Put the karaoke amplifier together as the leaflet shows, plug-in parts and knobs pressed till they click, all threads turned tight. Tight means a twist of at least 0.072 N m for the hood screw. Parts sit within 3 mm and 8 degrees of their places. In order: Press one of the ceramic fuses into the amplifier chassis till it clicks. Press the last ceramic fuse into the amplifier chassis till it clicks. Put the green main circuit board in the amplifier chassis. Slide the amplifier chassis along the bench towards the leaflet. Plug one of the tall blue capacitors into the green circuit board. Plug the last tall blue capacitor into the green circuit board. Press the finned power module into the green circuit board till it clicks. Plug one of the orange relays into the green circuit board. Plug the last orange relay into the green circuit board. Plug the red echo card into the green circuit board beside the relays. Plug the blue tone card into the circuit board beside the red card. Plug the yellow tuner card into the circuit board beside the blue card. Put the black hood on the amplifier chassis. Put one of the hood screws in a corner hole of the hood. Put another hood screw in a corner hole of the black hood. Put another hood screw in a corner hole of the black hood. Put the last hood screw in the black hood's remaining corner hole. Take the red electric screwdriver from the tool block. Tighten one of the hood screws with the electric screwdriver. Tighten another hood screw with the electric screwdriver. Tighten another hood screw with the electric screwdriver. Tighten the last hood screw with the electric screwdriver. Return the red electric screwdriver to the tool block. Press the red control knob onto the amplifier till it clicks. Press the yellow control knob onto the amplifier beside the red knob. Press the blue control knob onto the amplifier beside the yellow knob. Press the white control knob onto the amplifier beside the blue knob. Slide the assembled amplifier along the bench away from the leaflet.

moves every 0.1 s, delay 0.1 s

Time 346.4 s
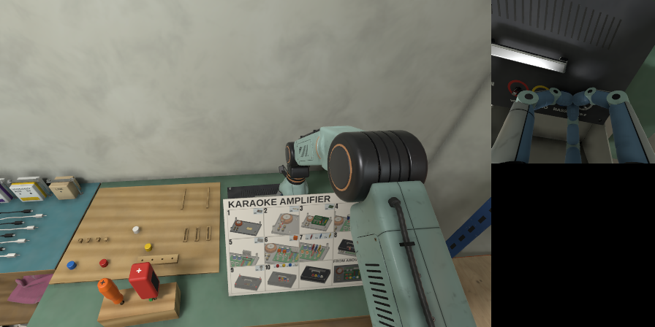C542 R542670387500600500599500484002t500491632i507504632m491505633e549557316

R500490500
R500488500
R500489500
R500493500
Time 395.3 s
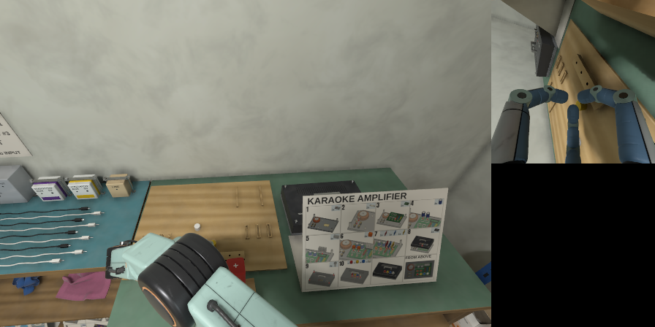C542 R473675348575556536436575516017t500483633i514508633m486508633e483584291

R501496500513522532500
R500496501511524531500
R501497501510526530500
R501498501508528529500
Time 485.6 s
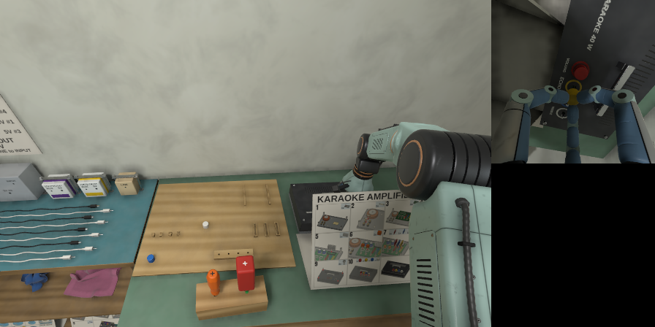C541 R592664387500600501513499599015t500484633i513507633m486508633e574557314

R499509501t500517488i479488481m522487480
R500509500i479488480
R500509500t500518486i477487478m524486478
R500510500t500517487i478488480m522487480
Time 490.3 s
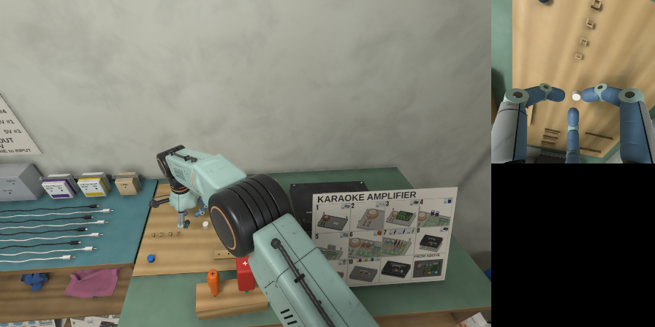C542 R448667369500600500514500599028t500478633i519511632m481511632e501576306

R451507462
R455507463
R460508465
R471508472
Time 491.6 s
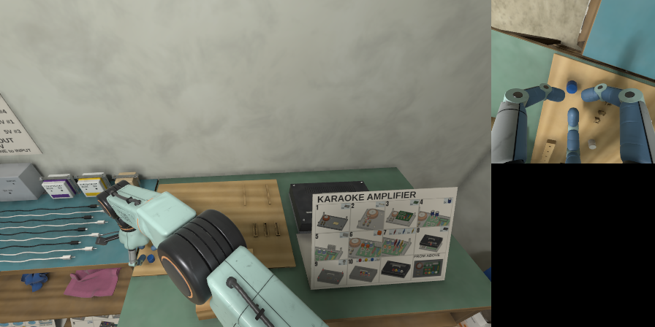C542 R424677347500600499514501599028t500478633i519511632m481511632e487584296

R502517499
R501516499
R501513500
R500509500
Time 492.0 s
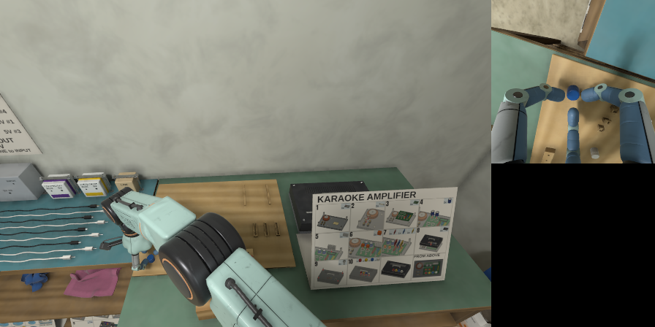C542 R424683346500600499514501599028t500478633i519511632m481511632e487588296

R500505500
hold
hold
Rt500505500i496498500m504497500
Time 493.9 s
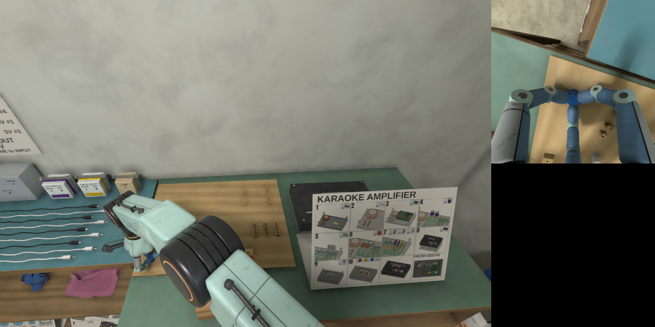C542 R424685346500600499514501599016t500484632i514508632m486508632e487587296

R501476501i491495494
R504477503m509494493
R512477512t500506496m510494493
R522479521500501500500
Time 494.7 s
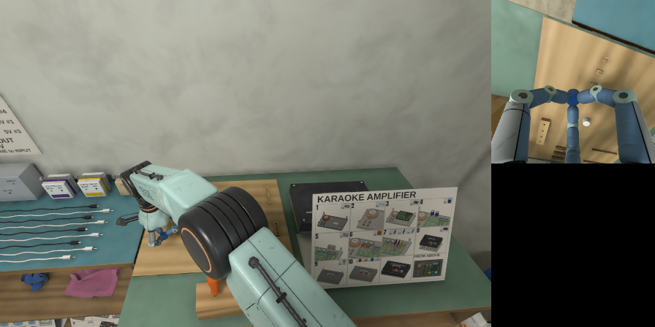C542 R441667361499600500515500599015t500484632i514508632m486508632e499573303

R551490535
R551492532
R552493530
R553494528500501499500
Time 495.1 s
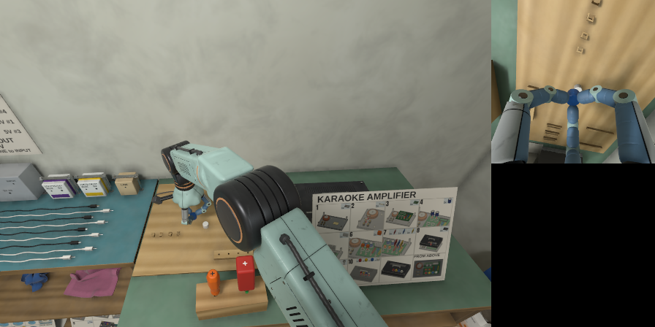C542 R463662376499600500515500599015t500484632i514508632m486508632e511569310

R555494527
R555495524
R557496522
R557496519501501500500
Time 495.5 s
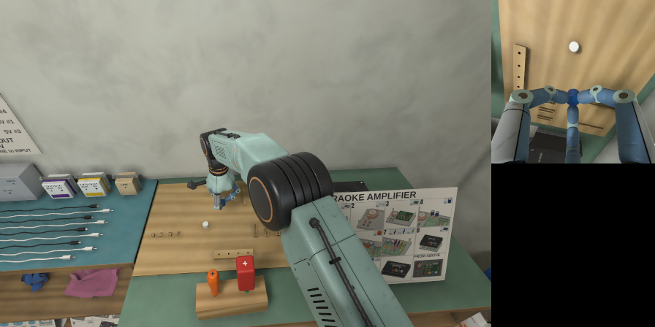C542 R487660388500600500516500599015t500484632i514508632m486508632e523566315

R559496516
R559496514
R560497512
R559498508m510493492
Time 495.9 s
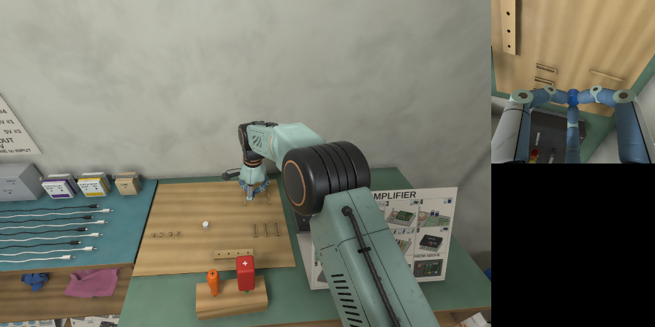C542 R513658395499600501517499599015t500484632i514508632m486508632e537563317

R560498505
R561497504
R562498501
R561499498500501500500
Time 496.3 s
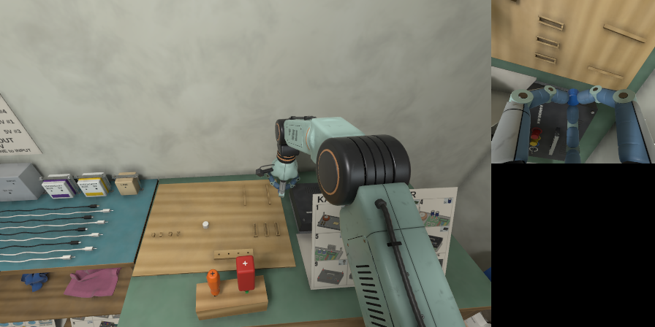C542 R544658398500600501517499599015t500484633i514508632m486507632e550560318

R560499495
R561499493
R561500491
R559500490
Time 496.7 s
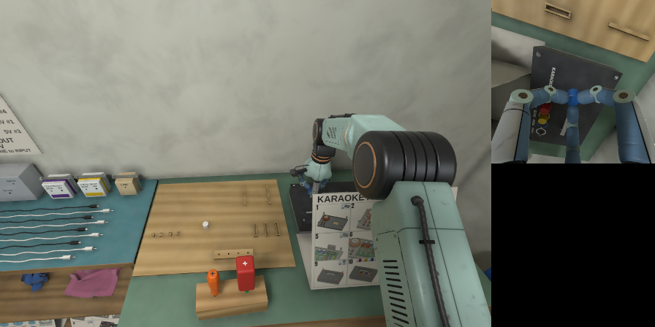C542 R567657395499600501518499598015t500484633i514508632m486507632e563557316

R557500487
R556501486500501499500
R546501487
R537502489
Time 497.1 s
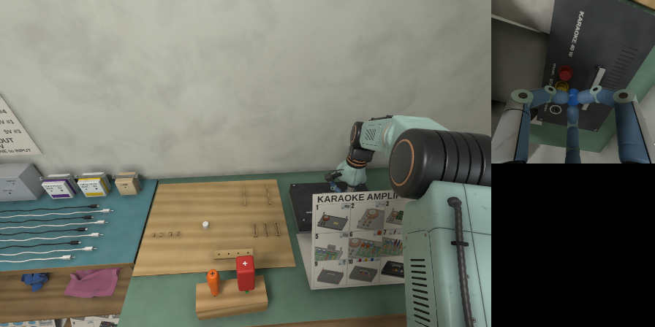C541 R592658390500600501518499598015t500484633i514508632m486507632e574556313

R523504493
R511509496
R504514498
R501516500
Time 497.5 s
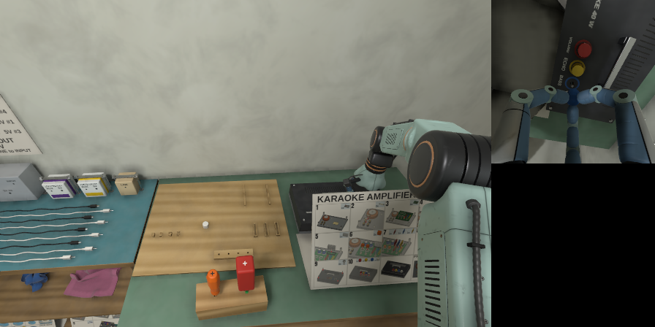C542 R601661387500600501518499598015t500484633i514508632m486507632e578558313

R500511500
hold
hold
R500505500t500509494i488493491m514491489
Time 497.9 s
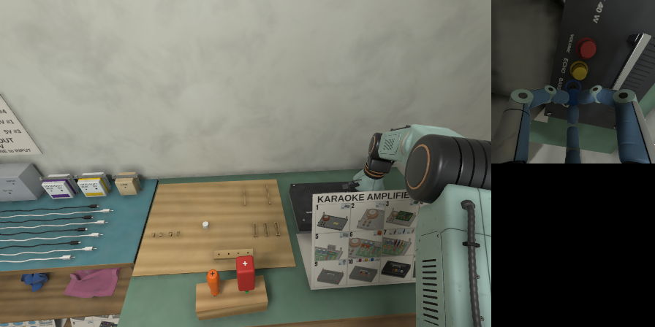C542 R601664387500600501518499598015t500484633i514508632m486507632e578559314

R500510500500500501500t500517487i479488481m522487479
R500511500t500522482i473485472m528484470
R500509500i473484471
R500509500m528483469
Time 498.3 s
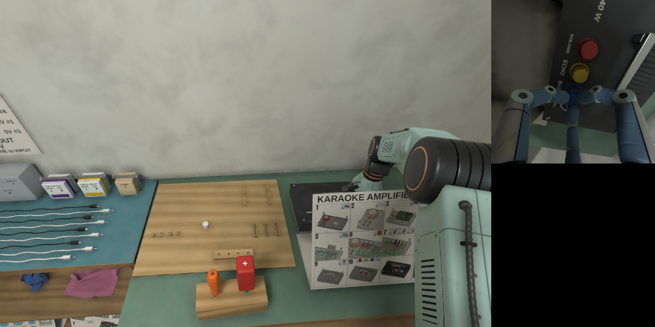C542 R601668387499600501518499598015t500485633i514508632m486508632e579562315

R500509500
R500509500
R500512501
R500512501t500522481m528484470
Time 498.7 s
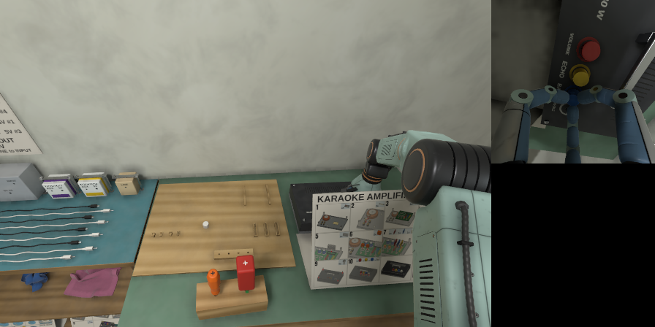C541 R601670388500600501518499598016t500485632i514508632m486508632e579563316

hold
hold
R500508500t500512492i484490487m517490487
R500505500t500500501i499500500m501499500
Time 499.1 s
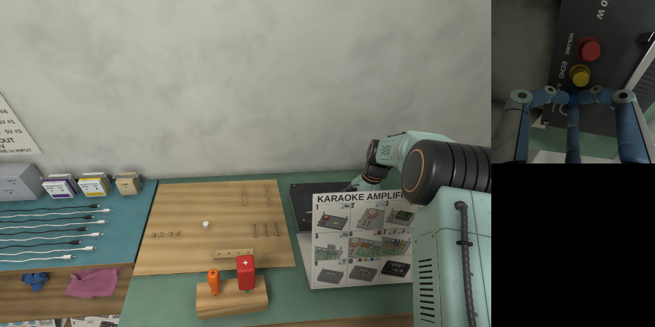C541 R601670388500600501518499598016t500485631i514508632m486508632e579562316

R500502501499500500500t500498500i501501500m499501500
R500500501t500495500i504502500m496502500
R500499501t500495500i504503500
Ri504502500m496502500
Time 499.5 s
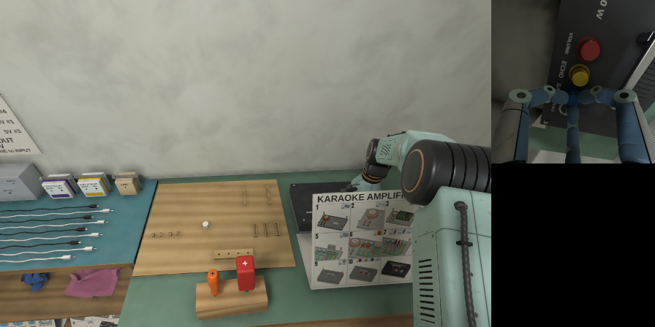C542 R601670388500600500518500598021t500481631i516509632m484509632e579563316

Rt500498501
Ri502501501m499501501
R500499499
R500491499
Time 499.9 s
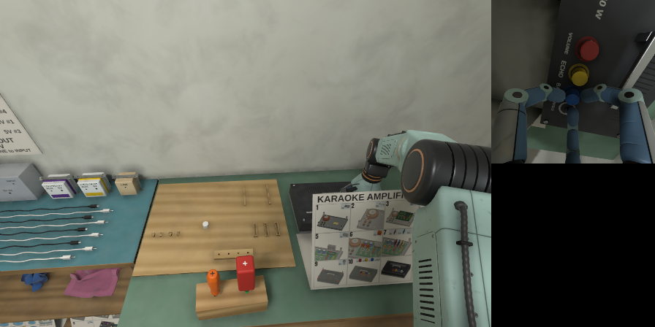C542 R601669387500600501518500598027t500478632i519511632m481511633e579562316

R499483500
R494485500
R486493499
R473498499
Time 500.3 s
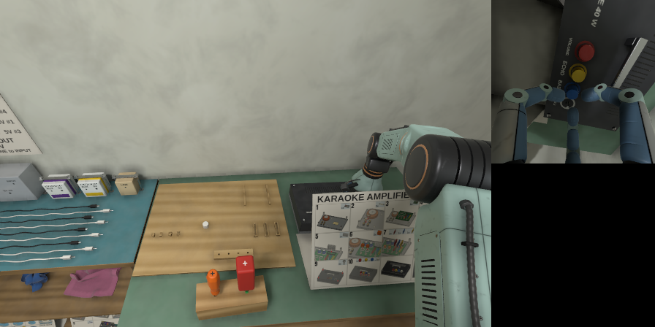C542 R598664387500600501518499598027t500478632i519511633m481511633e577558314

R461500498
R449501497
R442501497
R438502497499500500500
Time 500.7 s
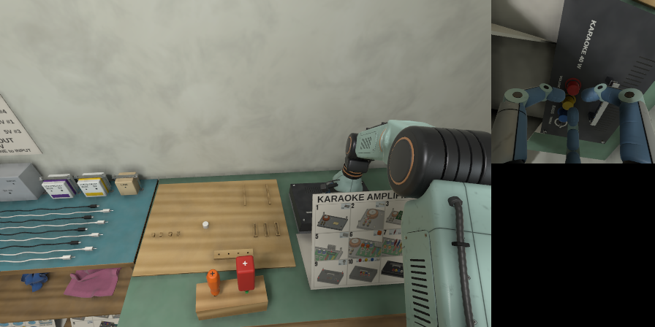C542 R577664386500600501518499598027t500478632i519511633m481511633e566554314

R439502497
R438503496500499500500
R438503496
R438503497
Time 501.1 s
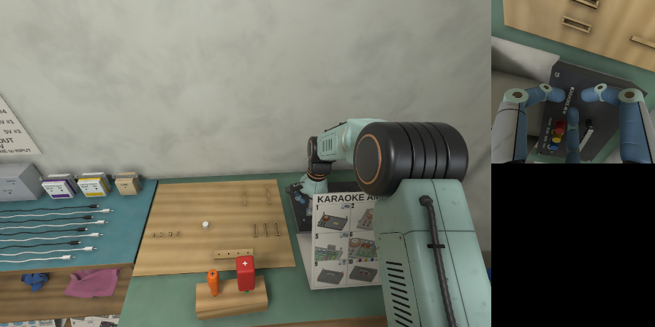C542 R550665384501600500518500598027t500478632i519511633m481511633e552552313

R439503497
R439504497
R438504497
R439505497
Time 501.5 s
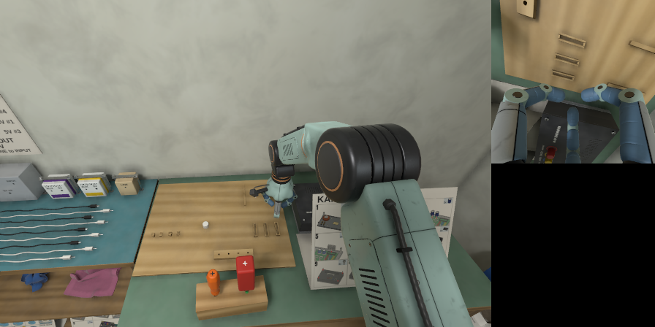C542 R522667383501600500518500598027t500478632i519511633m481511633e539555313

R439505497
R439506497
R439506497
R439507497
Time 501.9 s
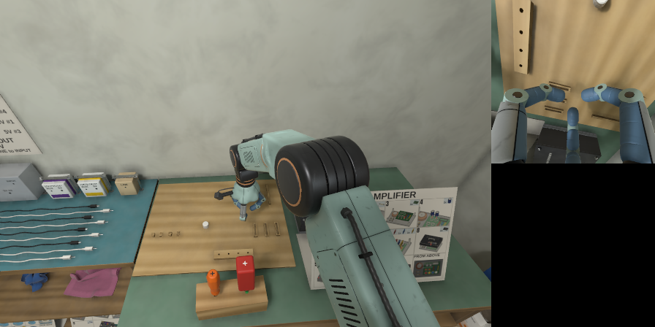C542 R495669381500600500518500598027t500478632i519511633m481511633e525562313

R440508497
R445510497
R452511498
R466512499
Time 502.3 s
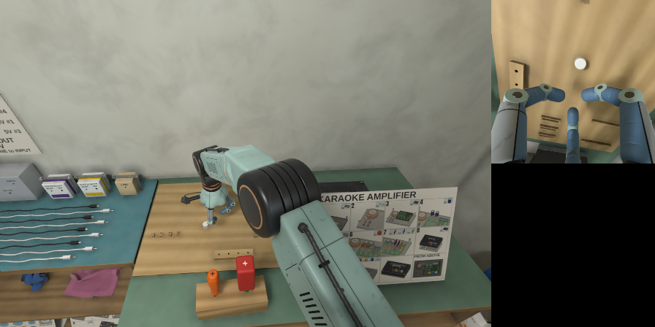C542 R471673380500600500518500598028t500478632i519511633m481511633e512574313

R479511499
R491507500
hold
hold
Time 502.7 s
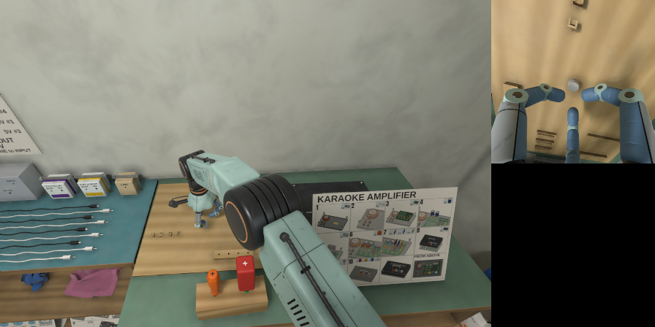C542 R465676379500600500518500598028t500478632i519511633m481511633e509579312

hold
R499507500
R498513500
R498517500
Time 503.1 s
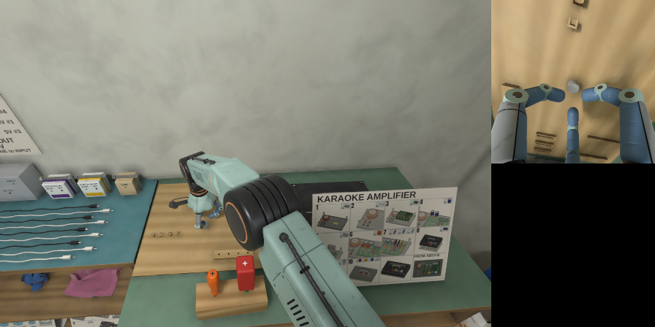C542 R465679379500600500518500598028t500478632i519511633m481511633e509581313

R499515501
R500512500
R500509500
hold
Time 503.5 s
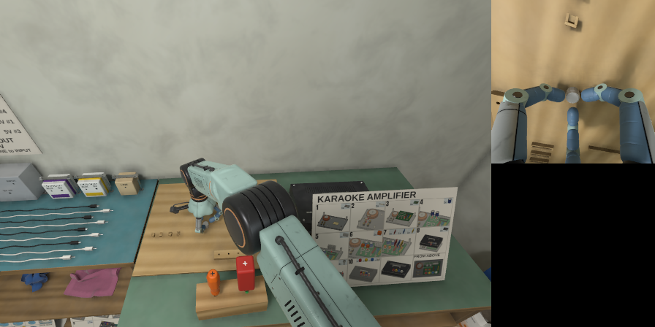C542 R465685379500600500518500598028t500478632i519511633m481511633e508585314

R500502500
Rt500505500i496497500m505497500
hold
Rt500505500i495497500m505497500
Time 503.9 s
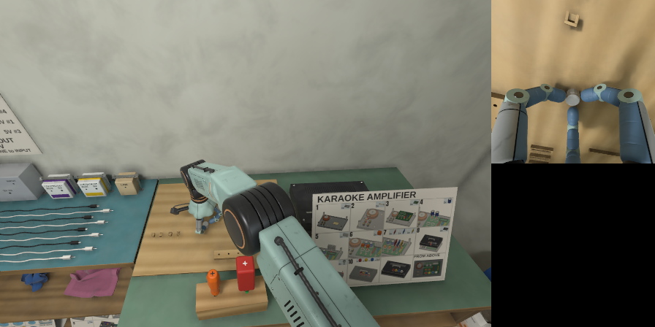C542 R465685379500600500518500598021t500482632i517509633m484509633e508585314

Rt500504500i495498499m505497499
Ri495498500m505497500
Rt500500499i498499498m502499498
Rt500502498i496497497m505497496
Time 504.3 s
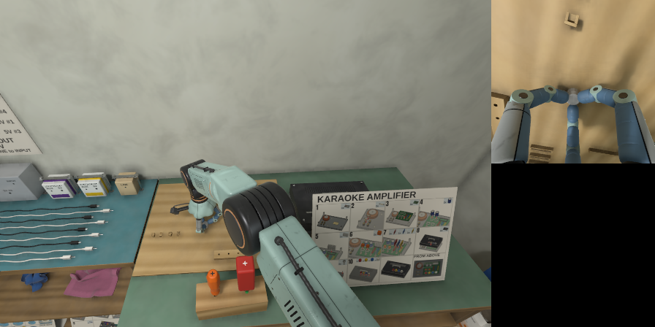C541 R465685379500600500518500598015t500484633i514508633m487507633e508585314

hold
Rt500503498
Ri495497497m505497497
Rt500504497i494497496m506497496
Ri494496496
Rt500505497i493496495m507496495
R500498500
R500490500
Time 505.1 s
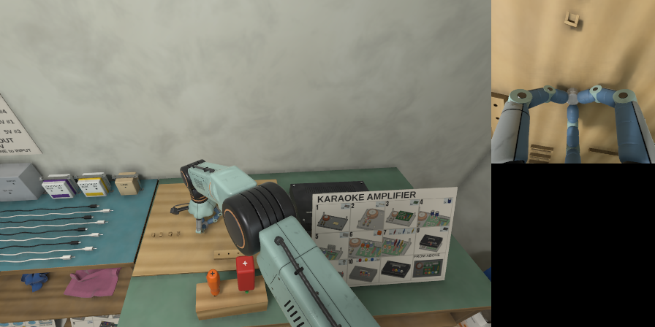C542 R465685379500600500518500598015t500483632i514508632m487507633e508585314

R500481500
R501477500
R504478502
R513481506500499500500
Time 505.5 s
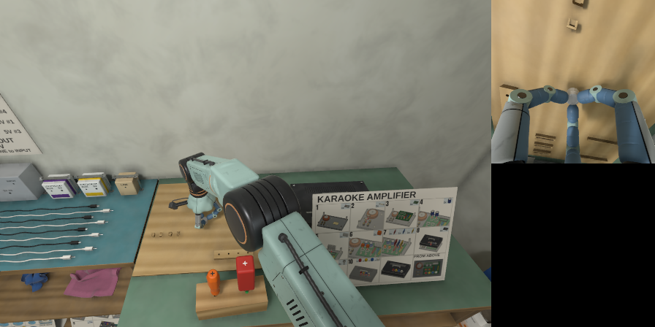C541 R466675380500600500517500598015t500483632i514508632m487507633e509579313

R525483509
R539484514
R549486516
R555488517500499499500
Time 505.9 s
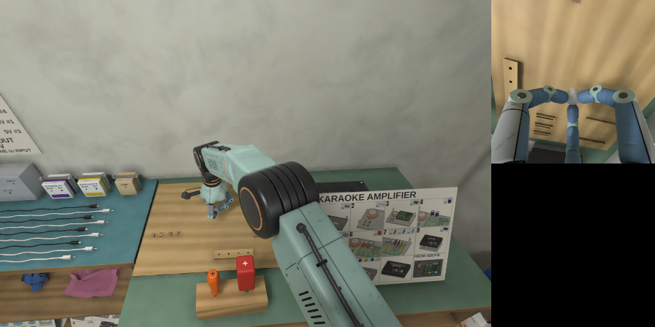C542 R484668386499600500517500599015t500483632i514508632m487507633e518571314

R558489517
R558491515500499500500
R558492513499499500500
R559493511
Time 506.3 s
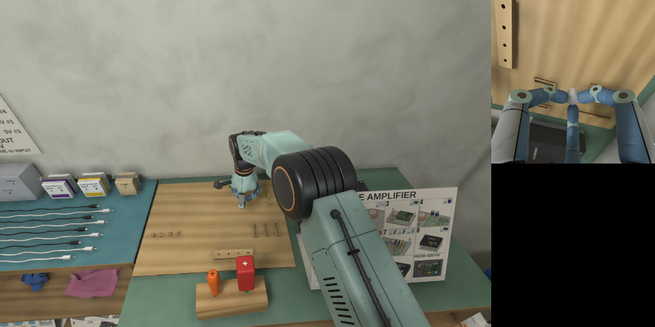C542 R507665392499600500515500599015t500483632i514508632m487507633e531566317

R559494509500499499500i494495495
R559494507
R560494506500499500500
R561495504500499500500
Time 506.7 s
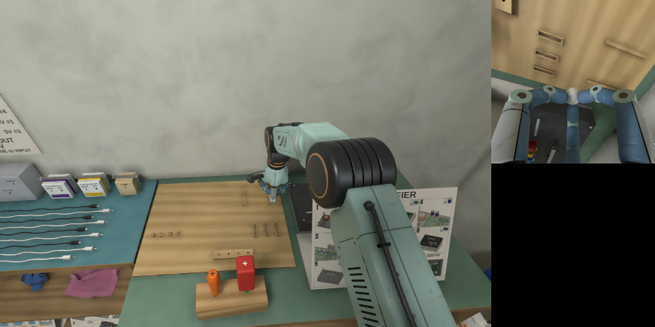C541 R533662396500600500514500599015t500483632i514507632m487507633e545562318

R561495502
R560496499
R559497498500499500500
R560496497
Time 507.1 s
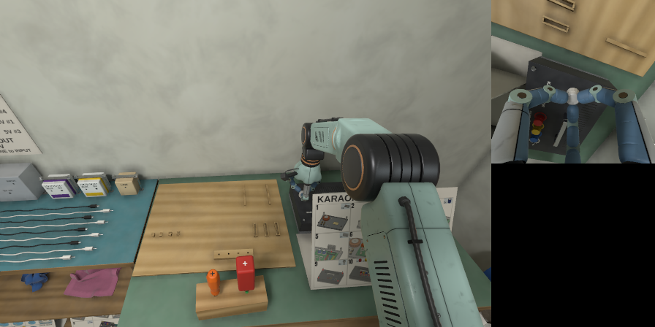C542 R563660396499600501512499599015t500483632i514507632m487507633e558560317

R560496495500499499500
R560497492500499499500
R559498491
R557498490500499500500
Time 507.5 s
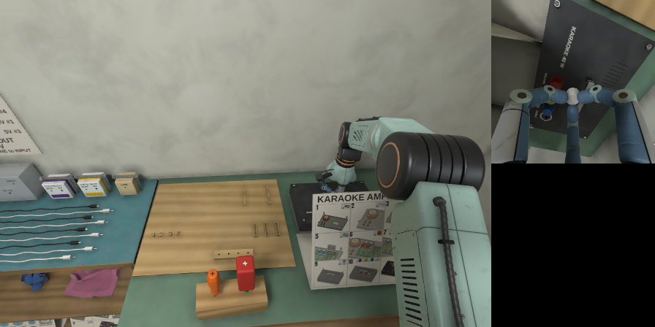C542 R586659393500600501511499599015t500483632i514507632m487507633e570559316

R556498488
R547498489
R537500491500499499500
R522504494
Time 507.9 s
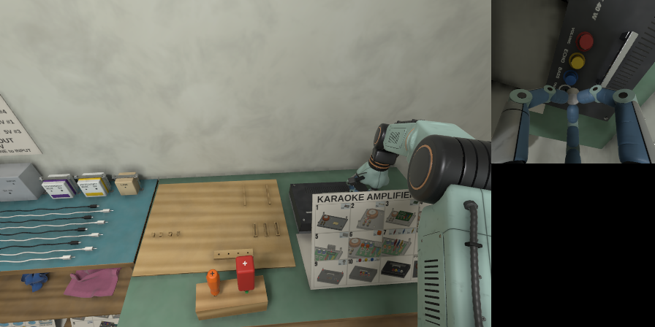C541 R607658389499600501510499600015t500483632i514507632m487507633e581560314

R512508496
R505513499m506495495
R501516500
R499511500
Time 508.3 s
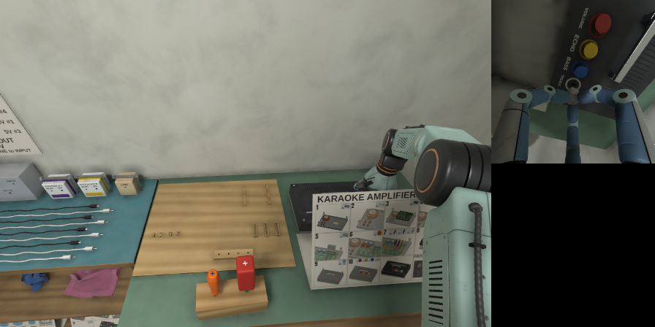C542 R610664388500600501509499600015t500483632i514507632m487507633e583562314

R499504500
hold
hold
R501504500t500508495i492493494m508494494
R501508500500500499500t500513491i485490488m515490488
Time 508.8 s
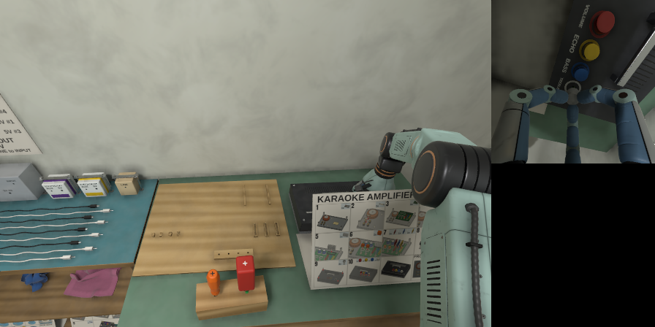C542 R610665388500600501509499600015t500483632i514507632m487507633e583563315

R501510500t500517487i480487482m520487481
R500509501
R500508500m521487481
R500508500
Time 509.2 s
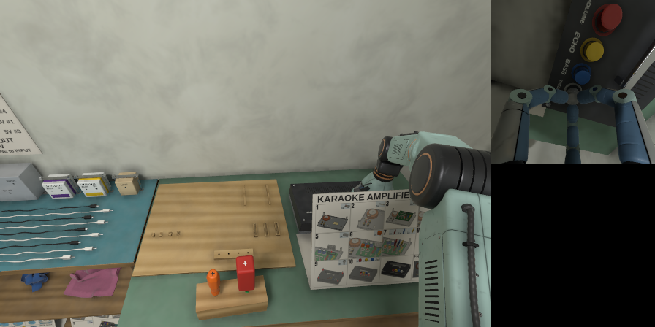C542 R610669388501600501509499600015t500483632i514507632m487507633e583565316

R500510500i480486482
R500512500t500519485i478485478m523486477
R500512500t500520484i474485474m527485473
Rt500522483i472484471m528484470
